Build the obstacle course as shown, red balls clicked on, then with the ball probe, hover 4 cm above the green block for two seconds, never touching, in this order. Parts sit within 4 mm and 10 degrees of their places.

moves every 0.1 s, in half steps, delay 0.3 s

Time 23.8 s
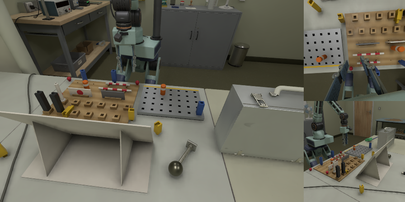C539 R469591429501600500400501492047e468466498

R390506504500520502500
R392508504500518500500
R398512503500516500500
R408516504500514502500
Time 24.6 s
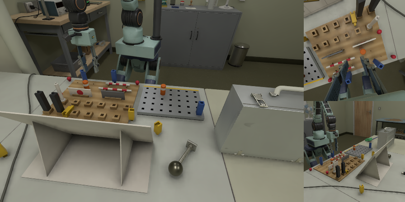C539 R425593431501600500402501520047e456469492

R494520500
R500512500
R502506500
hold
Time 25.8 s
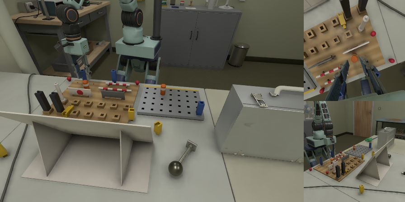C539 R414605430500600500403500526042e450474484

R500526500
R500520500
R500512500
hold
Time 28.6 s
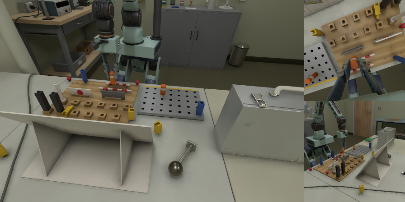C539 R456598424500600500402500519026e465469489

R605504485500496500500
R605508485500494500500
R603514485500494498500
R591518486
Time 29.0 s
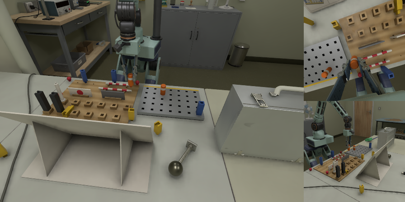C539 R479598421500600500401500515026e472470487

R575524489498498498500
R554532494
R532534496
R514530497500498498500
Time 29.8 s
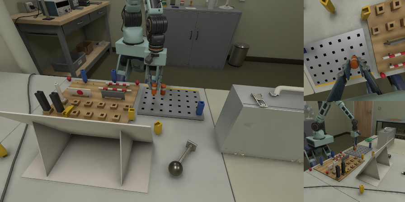C539 R506609417500600500401500511026e483476477

hold
hold
hold
R500504500
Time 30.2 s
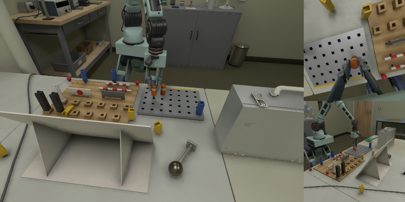C539 R506610417500600500401500511026e484477475

R500508498
R500512498
R500512500
R500512500
R500512500
R500510500
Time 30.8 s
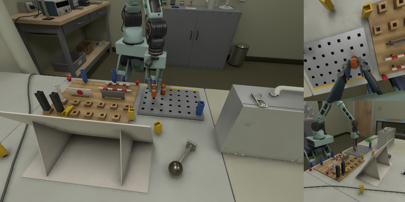C539 R506612417500600500401500511026e484478474

R500510500
R500510500
R500512500
R500512500
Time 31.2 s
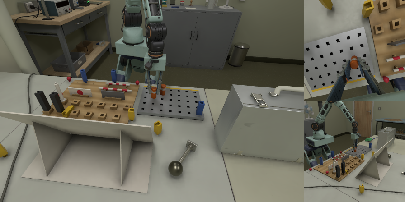C539 R506615417500600500401500511026e484479473

R500500500
hold
hold
hold
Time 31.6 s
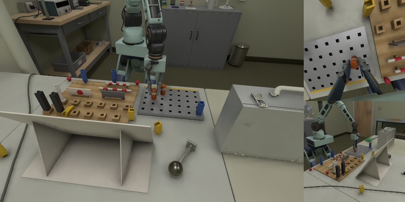C539 R506616417500600500401500511026e485480472

hold
hold
R500500500500500500514
R500500500502500500511
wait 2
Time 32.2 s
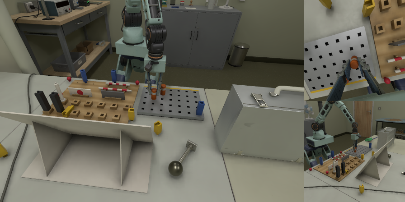C539 R506616417500600500401500511026e485480472

hold
R500494500
R500482500
R498464502500502500500
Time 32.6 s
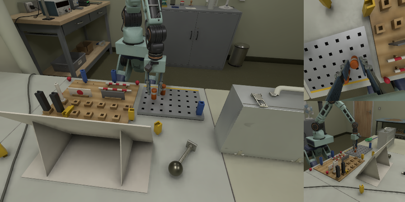C539 R506616417501600501401500511037e485480471

R496446502500504500500
R482430507500508500500
R463420513500512500500
R441426522500516500500
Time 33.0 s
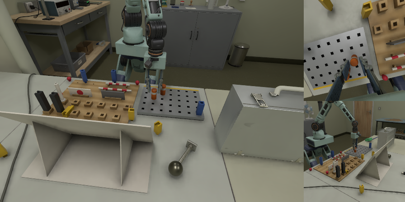C539 R505612417501600501401500511037e484478474

R424440529500518500500
R410460534502520500500
R402472535502522500503
R400482535502522502500
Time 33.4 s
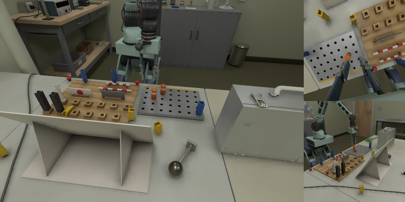C539 R496595421501600500402501521037e479471486

R400490537500524502505
R400494537500526502500
R400498537500526502500
R402500535502526502500
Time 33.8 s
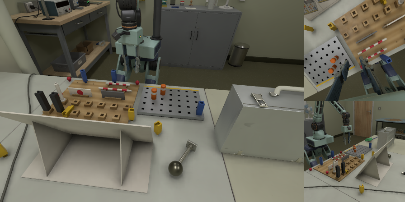C539 R475589428501600500407501537042e472466497

R400500537502526502500
R398500537500526502500
R398500537500524502503
R398502535500524502503
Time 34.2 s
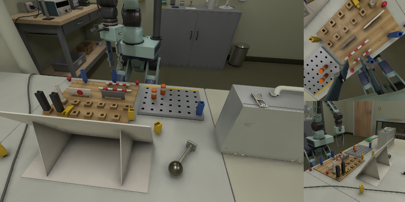C539 R453589436501600500416501555044e468464504

R400504535500524502500
R400506537500522502500
R402510537502520502500
R408514533502516502500
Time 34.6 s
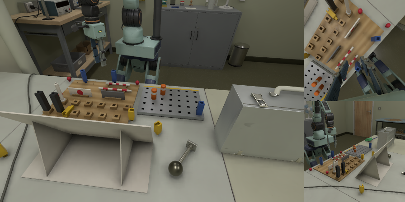C539 R432589444501600499428501569047e464464506

R420518528500514502500
R437524522500512502500
R455528517500508502500
R473528510500504502500
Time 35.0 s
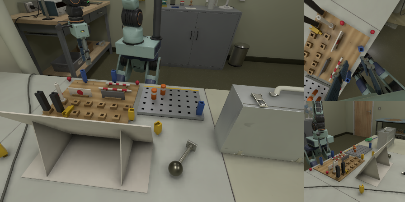C539 R411591451501600500438501578047e459465502

R488524505
R498518500
R500512500
hold
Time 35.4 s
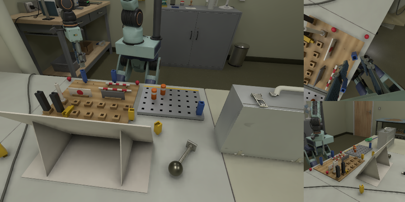C539 R403597455500600500442500582047e454467497

R500502500
hold
hold
hold
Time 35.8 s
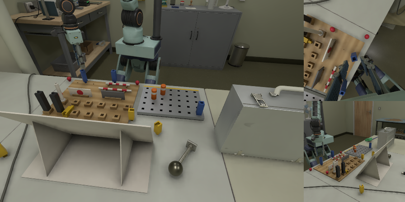C539 R403599455500600500442500582047e453468495

R500504500
R500512498500502500500
R500522498
R500528498502502498500
R498530500
R498532500
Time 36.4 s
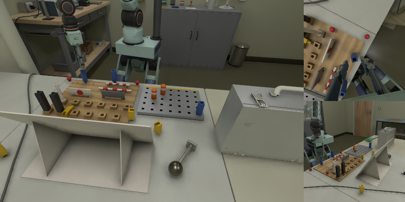C539 R403601455500600500443500582047e452469494

R500528500
R500524500
R500518500
R500510500
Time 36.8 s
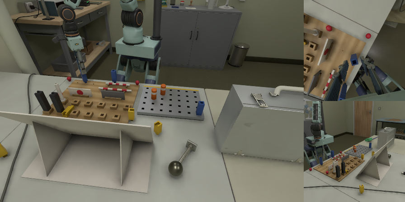C539 R402607454501600501443500582047e449471489

R502504500
hold
hold
R500500500500500500465
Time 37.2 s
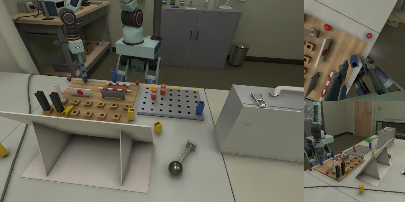C539 R402611454501600500443500582047e447473487

hold
hold
hold
hold
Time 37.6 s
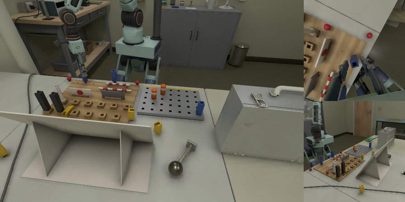C539 R403611454501600500443500582046e447473487

hold
hold
hold
R500488500
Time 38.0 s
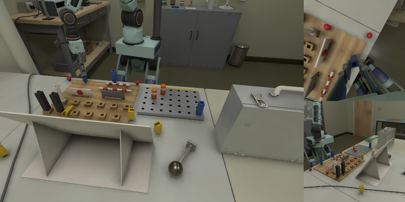C539 R403611454501600500443500582023e447473487

R502472500
R508452497500498500500
R520436493500496500500
R549430483500492500500
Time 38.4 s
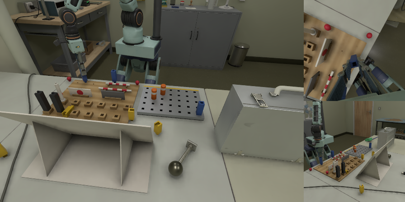C539 R403609454501600500443500582023e448472488

R580434472500488500500
R604452463502486500500
R613468458502484500500
R619482456500482498500
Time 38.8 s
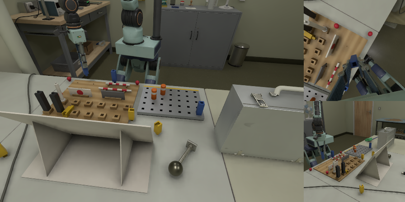C539 R410596452500600500440500580023e455467496

R623490457500482498500
R625496457500482498500
R625500459498480498500
R624502463498478498500
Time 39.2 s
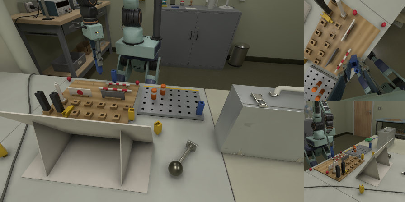C539 R435589443499600501430499572023e464464504

R624500467500478496500
R626500471500478496500
R629502477498478498500
R629500483498478498500
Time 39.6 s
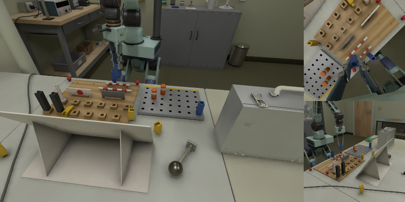C539 R462589435499600500420499560023e469464504

R629500487500478498500
R630500491500478498500
R630500495500478498500
R630500501500480498500
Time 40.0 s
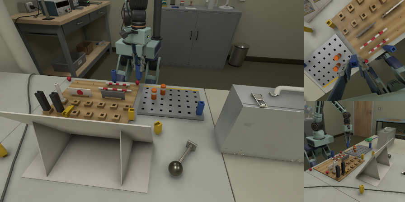C539 R489589430499600500411499546023e474465500

R631502505500480498500
R631502509500480498500
R629504509500482498500e555520478
R627512509498484498500
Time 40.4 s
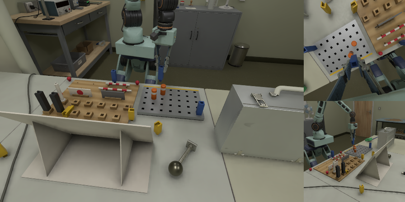C539 R518590430499600500405499532023e482468493

R623520509498484498500
R611530510500486498500
R593538509500490498500
R562548504498492496500
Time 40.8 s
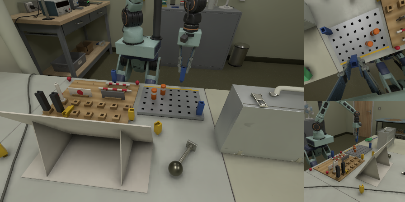C539 R545591432499600500402499519023e494473488

R536550501498494496500
R514542501
R504530500
R498518500500500500500
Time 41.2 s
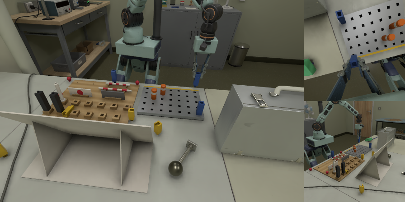C539 R562599433499600500401499512023e506481481

R498510500
R500506498
R500502498
hold
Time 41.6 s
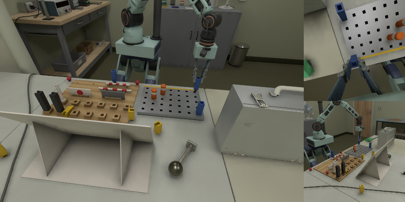C539 R564606434500600499401500511023e508484479

hold
R498502500
R496506502502500500500
R496510502
R498512500
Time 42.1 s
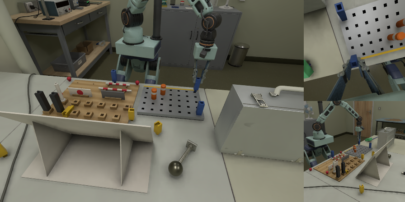C539 R564607433500600499401500511023e509484479

R500512500
R500510500
R500512498
R500512498
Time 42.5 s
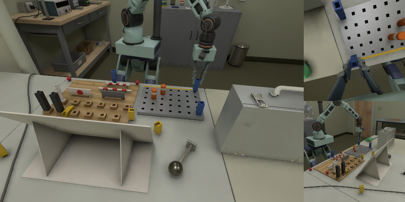C539 R563609434500600500401500511023e509485478

R500512498
R500510498
R500510498
R500512498
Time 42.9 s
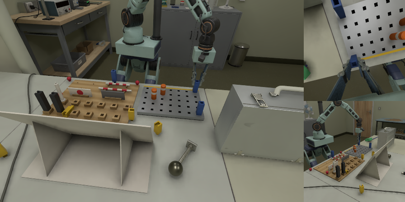C539 R563611434501600501401500511023e509486477

R500500500500500500500
hold
hold
hold
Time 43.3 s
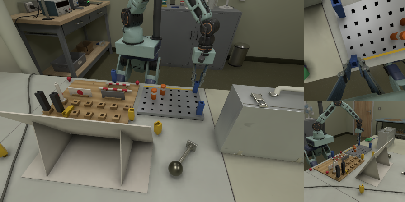C539 R563612434500600501401500511023e510487476

hold
hold
R500500498500500500515
R500500498500500500511
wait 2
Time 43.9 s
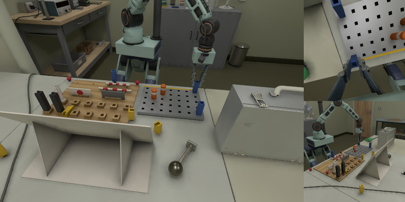C539 R563612434501600501401500511023e510487477

hold
R500492500
R500480502
R498460502
